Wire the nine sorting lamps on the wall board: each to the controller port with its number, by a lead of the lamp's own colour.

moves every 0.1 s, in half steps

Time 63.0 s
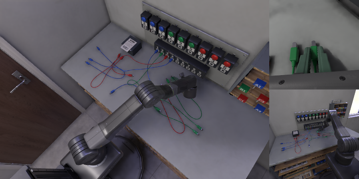C564 R533785402467559574592500540013e489686329

R503426489
R508402479501502499500
R511398474501508499500
R520408474504528499500
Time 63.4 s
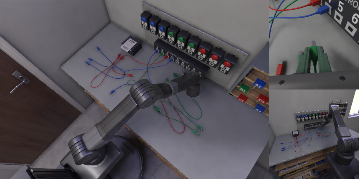C564 R535764398472558577594499535013e485672324

R529428476509548498500
R541448465509556498500
R550462451507556499500
R562474438507558499500
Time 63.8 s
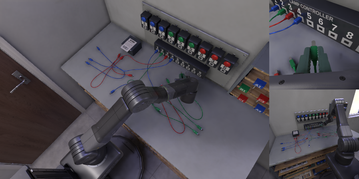C564 R545753389507553584600497493013e479657315

R570482428504558499500
R575492419501558499500
R578498413501558499500
R580504406501558499500
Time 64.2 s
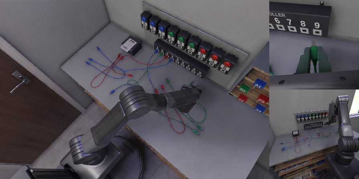C564 R563752371543551574587497451013e478651307

R581506402499558499500
R583512401499556499500
R583516401500556500500
R581522399500556500500
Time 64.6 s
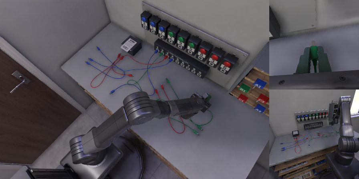C564 R581756349570551550559498419013e481652301

R577524400497554500500
R577528400499554501500
R576530402500554500500
R574536403500556500500
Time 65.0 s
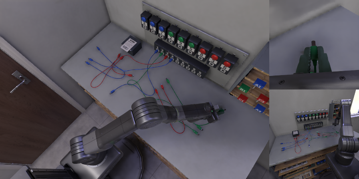C564 R598763326583552517522497402013e488659298

R573542404501558501500
R564550412503558503500
R555554421503556503500
R541556438501552504500
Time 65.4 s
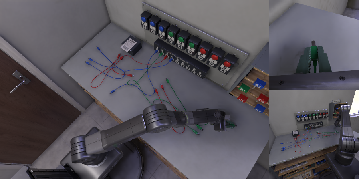C564 R612774307582555482479499402013e497674297

R526556455503546506500
R513550475504536504500
R502538490504526504517
R497520497503514503500
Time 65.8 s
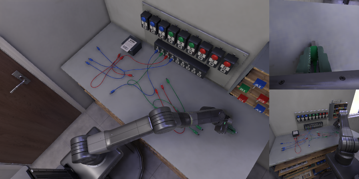C564 R614785302572559464455500411013e503688298

hold
hold
hold
hold
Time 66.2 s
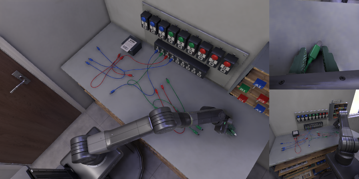C564 R614785302572559464455500411030e503689299

R499496501
R499484501
R497472500
R497476500
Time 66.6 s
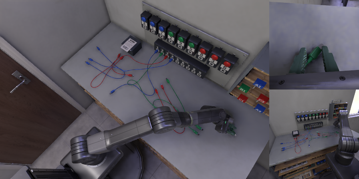C564 R614781302572559464455500411030e503687298

hold
hold
hold
hold
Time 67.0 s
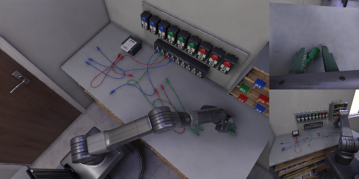C564 R614781302572559464455500411030e502687298

R497470500497494497500
R496444504496486496500
R486438518492470494500
R476448533489454494500
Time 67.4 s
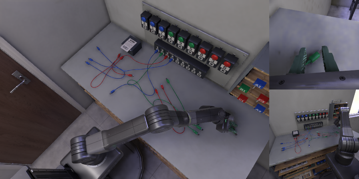C564 R613771305579555474471497404030e499678297

R461454549490446495500
R448460558492444497500
R436468569493444498500
R428472576494444500500
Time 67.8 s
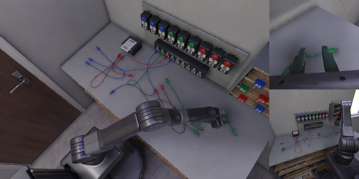C564 R601763319585553506513491401030e491664296

R421476583496444501500
R415480585497446503500
R411484586497446503500
R408486586497444506500
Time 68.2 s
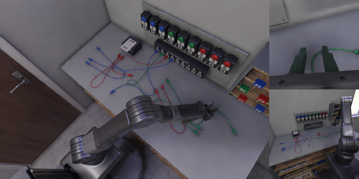C564 R583759338574555538552489415030e483654298

R407490588497444506500
R407492588497444506500
R410494585497444506500
R411496584497444506500
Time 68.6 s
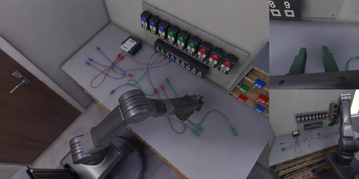C564 R563758356550559564583490444030e478649302

R414500581497444506500
R416502577497444506500
R420504573497444506500
R424506569494444505500
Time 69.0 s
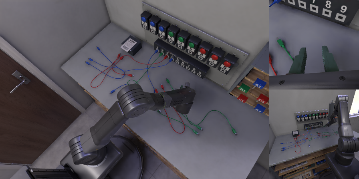C564 R545759373517563576598493484030e476650307

R431512560494444505500
R437516552491446505500
R445520544490448504500
R456522535490452504500
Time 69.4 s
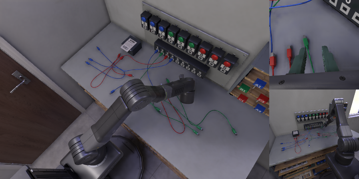C564 R532763384484568572597497525030e478656316

R471522524491462505500
R481518515493472504500
R490508507496484501500
R494500503
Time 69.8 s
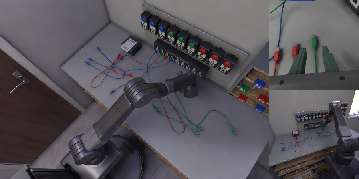C564 R529766387470571564591500542030e480663321

hold
hold
R485528528500500500496
R472558552
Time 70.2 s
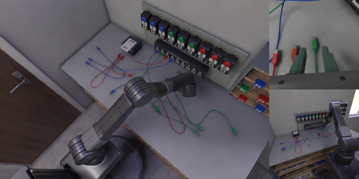C564 R527771391470571564591501542030e481664323

R472568552500502500500
R481556536
R489542518
R492532510
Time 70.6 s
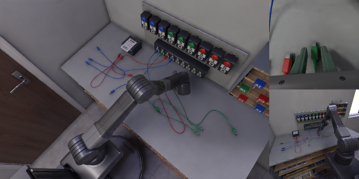C564 R524783398471571564591501541026e482673330

R496522504
R497514500
hold
R499500499
hold
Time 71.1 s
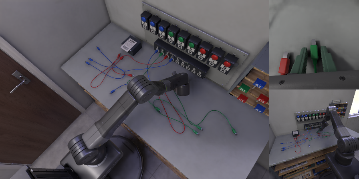C564 R524785398471571564591500541026e482675331

R497498500500500500474
hold
hold
hold
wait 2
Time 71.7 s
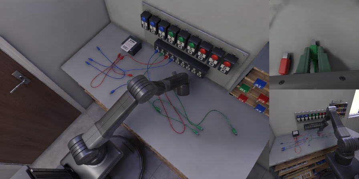C564 R523785398471571564591501541013e482675331

hold
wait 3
R500464494
R503428489
R507402480501502501500
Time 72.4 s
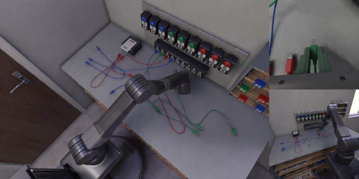C564 R524778397471571565591500541013e481670329

R508400476503506506500
R506420486506520519500
R500446500510534534500
R497466511512538543500
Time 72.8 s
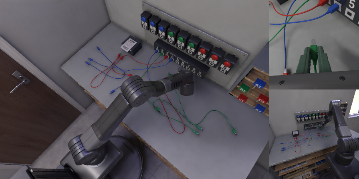C564 R525760395472562574596516523013e478661322

R496478514512536543500
R496490514511534544500
R498496515510532547500
R498504518512530549500
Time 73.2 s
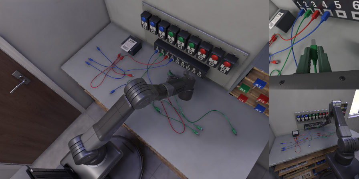C564 R525758398473545585588548502013e481663320

R498508518510530550500
R499512520509528549500
R502512523509526549500
R503516524510526550500
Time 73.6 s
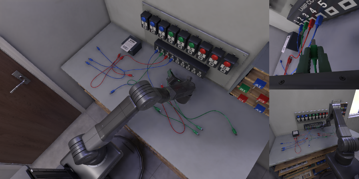C564 R526761403478530593562578490013e485669321

R507516526512524552500
R510516529515524552500
R514514530515522552500
R517510531515520549500
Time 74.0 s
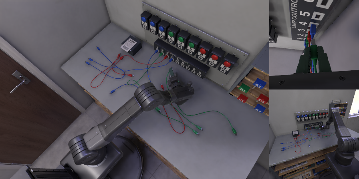C564 R529765410486512598525596492013e490679323

R523506531515518543500
R523500528514514536500
R517498522513510526500
R508498512508506515500
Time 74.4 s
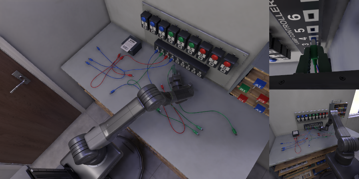C564 R534766415494500600501600500013e492687325

hold
hold
hold
R508498512499500499500
R517498522
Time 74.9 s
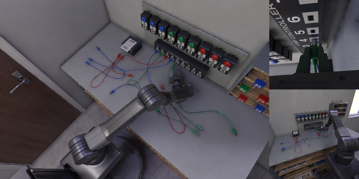C564 R534765416494500600500600500013e492689326

R516500521
R512498513
R511498512500502500500
R509498513
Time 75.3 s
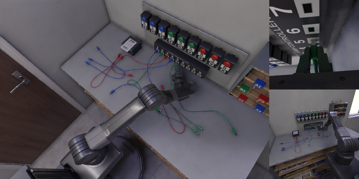C564 R538765420494500600500600500013e492692327

R511500515
R513500518
R513500515
R513500518
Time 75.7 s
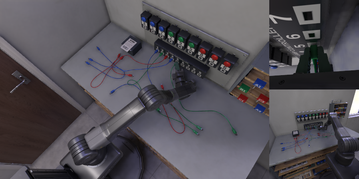C564 R539765422493500600500600500013e493694328

hold
hold
R504500507
R501500504
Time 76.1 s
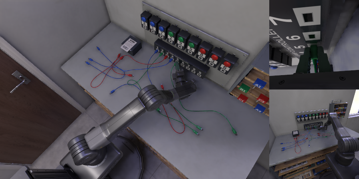C564 R540765422493500600500600500013e493694328

R497500500
R496500498
hold
R497500497
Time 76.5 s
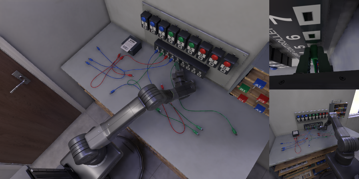C564 R540765422495500600500600500013e493693328

hold
hold
R496498498500500500517
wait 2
R496498493
R499498463
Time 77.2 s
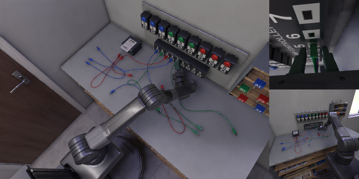C564 R539766421495500600500600500030e492693328

R501496429499500499500
R499496406495498488500
R490496403491498476500
R482492411486494461500
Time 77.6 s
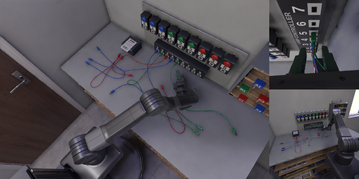C564 R539765401494505600513599496030e495685318

R474490424481490450500
R469488431479488444500
R466488436481486444500
R465490440483482445500
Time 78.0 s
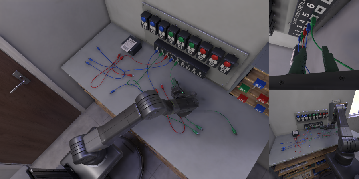C564 R532763386491522597552584485030e491671311

R466492445483478445500
R466494450483476445500
R467496455484474447500
R468498462488470448500
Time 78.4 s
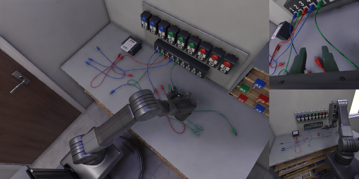C564 R526762375486538591583555490030e486660306

R470502470490468450500
R471508480488468451500
R472512487490466453500
R476516495492464456500
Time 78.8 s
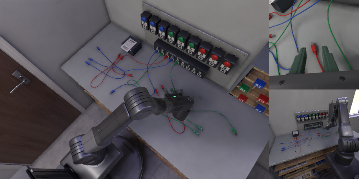C564 R520764371480551584597521510030e482655307

R481520503495464462500
R485520508494470470500
R490516509495478477500
R493508507498488486500
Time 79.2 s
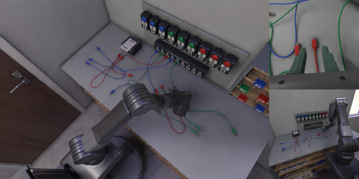C564 R518768373475559577595501530030e481656311

hold
hold
hold
hold
R486524535500500500496
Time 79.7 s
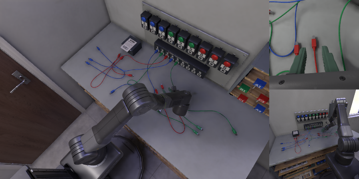C564 R518769373476559577595500530030e480656311

R474548567
R473556568
R481548547
R489538526
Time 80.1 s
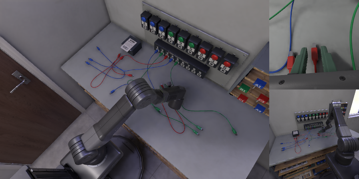C564 R513781386475559577595500530026e482664321

R494530511
R497520503
R497512500
R497504500
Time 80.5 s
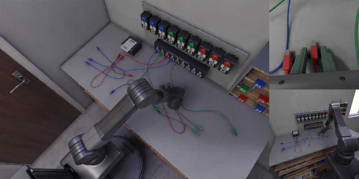C564 R513785387476559577595500530026e483668323

hold
R497498500500500500474
hold
hold
hold
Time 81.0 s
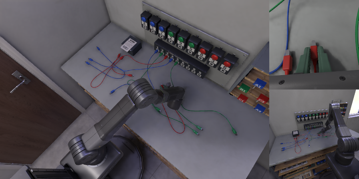C564 R512785387475559577595500530013e483668323

hold
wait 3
R500464494
R502428487
R504404478501502501500
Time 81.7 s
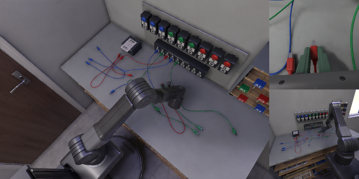C564 R513777386476559577595500530013e481663321

R507400475503506506500
R508414485505518520500
R507436502508532533500
R509458510509536540500
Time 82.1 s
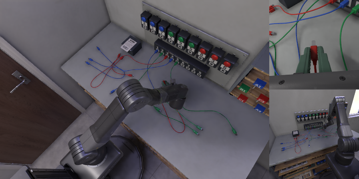C564 R515759383479553582598513517013e475652313

R512472513511536544500
R516484515512534546500
R518494516511532544500
R522502518512530546500
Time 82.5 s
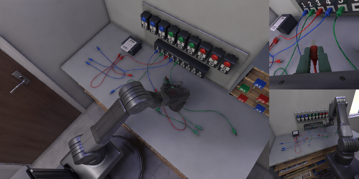C564 R519756387486540591589545494013e478654312

R523510520510528547500
R526516522512526549500
R527518527513526547500
R531522528515526549500
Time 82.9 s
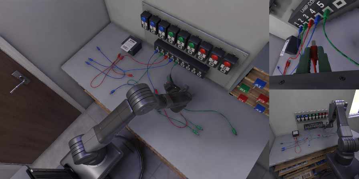C564 R525759392492527596564575484013e484662314

R533522530515524549500
R535522533517522549500
R539518537519522548500
R542514540519520545500
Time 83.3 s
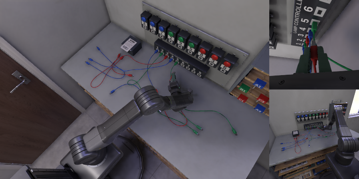C564 R533764399501514599528595487013e490674317

R540510542521516541500
R535504538520512534500
R528500531517508525500
R515496516509504513500
